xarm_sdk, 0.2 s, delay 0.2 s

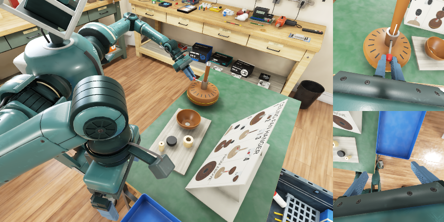R 413 -395 352, 0 0 -100, 0 -100 0, 110. L 499 345 115, 69 -35 -64, -46 -89 0, 14. Base. Camera 520 -535 717, -13 69 -71, 98 20 2
right.set_servo_cartesian([413.0, -394.8, 351.7, -180.0, 0.0, 0.0])
right.set_gripper_position(850)
left.set_servo_cartesian([499.1, 345.5, 115.1, -179.7, -50.5, -27.4])
left.set_gripper_position(108)
base.move(0.0, 0.0, 0.0)

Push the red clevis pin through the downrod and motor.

right.set_servo_cartesian([413.0, -394.6, 351.5, -180.0, 0.0, 0.0])
left.set_servo_cartesian([502.6, 343.5, 115.9, -179.7, -50.6, -27.4])
left.set_gripper_position(3)
